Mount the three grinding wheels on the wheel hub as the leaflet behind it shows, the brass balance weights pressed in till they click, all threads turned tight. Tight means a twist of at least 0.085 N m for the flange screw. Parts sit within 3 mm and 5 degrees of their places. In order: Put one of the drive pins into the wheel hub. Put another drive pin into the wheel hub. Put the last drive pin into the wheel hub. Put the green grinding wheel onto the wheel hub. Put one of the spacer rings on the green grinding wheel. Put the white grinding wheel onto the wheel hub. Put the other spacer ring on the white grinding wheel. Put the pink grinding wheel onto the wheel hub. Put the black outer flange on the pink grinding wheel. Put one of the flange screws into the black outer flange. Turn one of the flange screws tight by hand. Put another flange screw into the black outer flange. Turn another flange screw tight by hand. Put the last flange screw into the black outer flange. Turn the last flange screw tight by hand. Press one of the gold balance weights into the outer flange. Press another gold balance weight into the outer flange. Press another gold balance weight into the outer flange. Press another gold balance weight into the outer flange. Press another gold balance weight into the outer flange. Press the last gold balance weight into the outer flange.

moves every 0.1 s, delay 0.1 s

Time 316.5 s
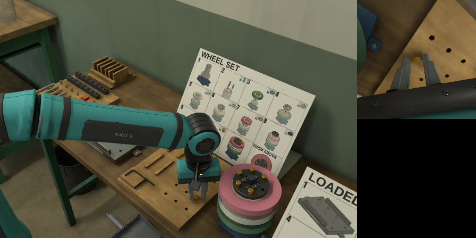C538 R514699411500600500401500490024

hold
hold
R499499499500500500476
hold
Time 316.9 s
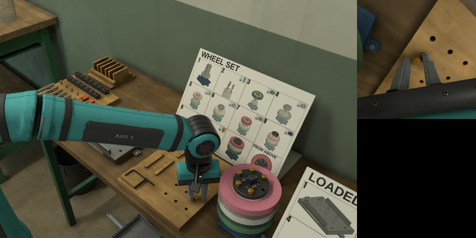C538 R514700411500600500401500490024

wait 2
R499498500
R499493500
R499487500
R499477499500498500500
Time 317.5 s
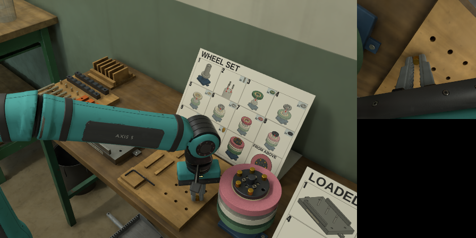C538 R514700411500600500401500490011

R500467499500494500500
R502452497500487500500
R505439496500480500500
R511430492500473500500
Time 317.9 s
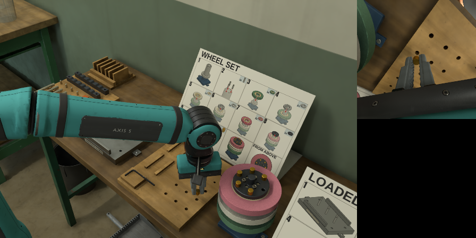C538 R515691411500600500401500484011

R517427488500468500500
R526430482500466500500
R534436477500466501500
R543446471499470500500
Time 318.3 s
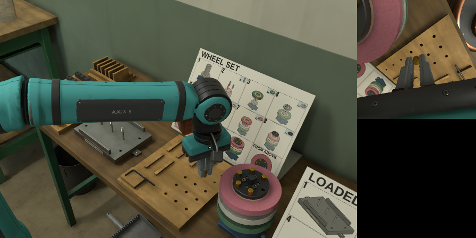C538 R519669408501600501411501454011

R551456466499475500500
R557468461499484500500
R559479460
R554493463
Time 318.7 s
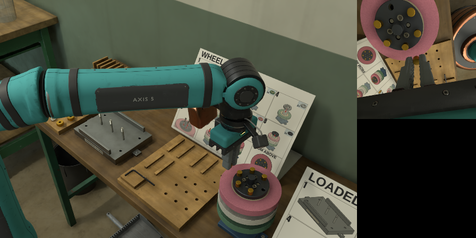C538 R534654398500600501429500430011

R544505470
R528514480
R514518489
R505514495
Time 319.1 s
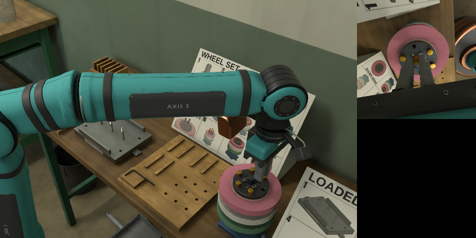C538 R550653388499600500431500428011

R501508498
hold
hold
hold
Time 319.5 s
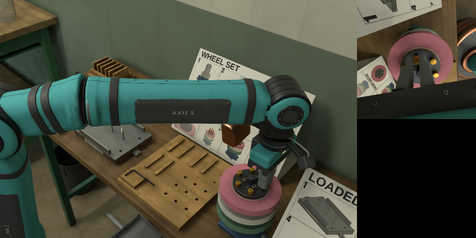C538 R551657387500600500430500428011

R499501500
R499503500500500499500
R499506500
R498507500
R498508500
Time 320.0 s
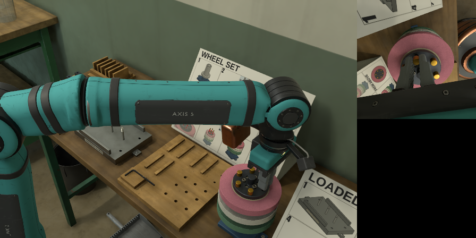C538 R552658387500600500430500428011

R498509500
R499510500
R499510500
hold
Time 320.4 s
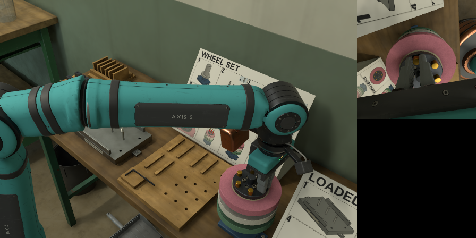C538 R551661387501600500430500428011

hold
R499505499
R499502499
R499500499
R499499499
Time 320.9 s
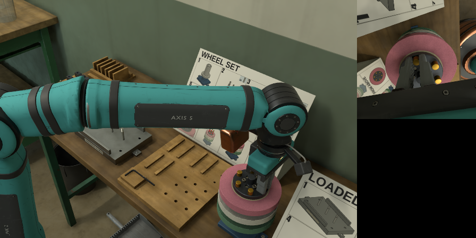C538 R551662387501600500430500428012

R499498499
R499497499
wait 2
R499497499500500499510
R499497499500500499507
hold
R499498500
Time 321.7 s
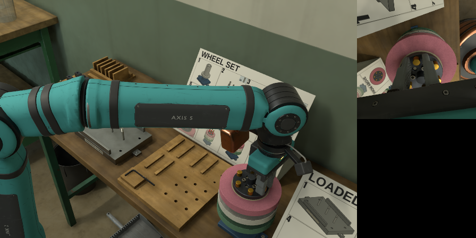C538 R552662387501600500430501428020

hold
hold
R499497500
R498492500
R498485500
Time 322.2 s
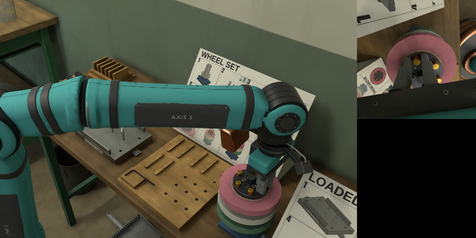C538 R552661387501600500430501428019

R496472499
R493460499
R483453498
R472452498
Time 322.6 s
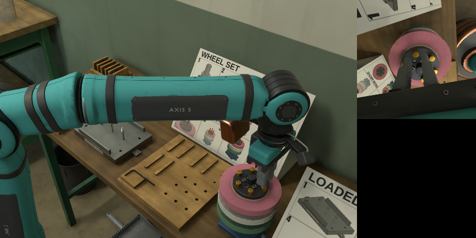C538 R551653387501600500430501428019

R461458497
R456465497500500500540
R462475497500500501540
R472483498500500501536
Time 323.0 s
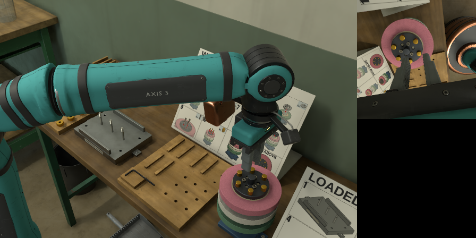C538 R541641387501600500430501428024

R484491498
hold
hold
hold
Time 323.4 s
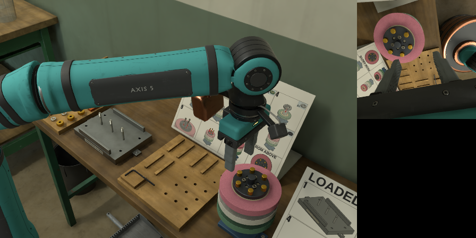C538 R534637386501600500430500428059

hold
R498498500
hold
hold
